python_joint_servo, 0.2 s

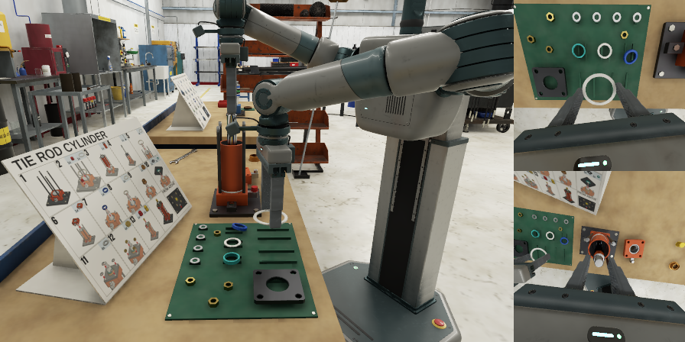R joints 119 34 -106 104 -67 86 -85, 574 -160 291, 0 0 -100, -50 -87 0, 41. L joints 98 27 -108 96 -85 75 -133, 625 115 91, 0 0 -100, -36 -93 0, 76. Torso joints 643. Base. Camera 1016 679 430, -50 -80 -33, -85 53 1
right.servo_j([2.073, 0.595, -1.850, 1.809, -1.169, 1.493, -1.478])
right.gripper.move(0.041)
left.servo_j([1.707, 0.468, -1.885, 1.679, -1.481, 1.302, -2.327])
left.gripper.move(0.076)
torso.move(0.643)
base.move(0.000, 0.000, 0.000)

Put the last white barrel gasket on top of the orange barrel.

right.servo_j([2.142, 0.659, -1.835, 1.829, -1.118, 1.557, -1.510])
left.servo_j([1.794, 0.373, -1.823, 1.664, -1.383, 1.382, -2.296])
left.gripper.move(0.066)
torso.move(0.641)
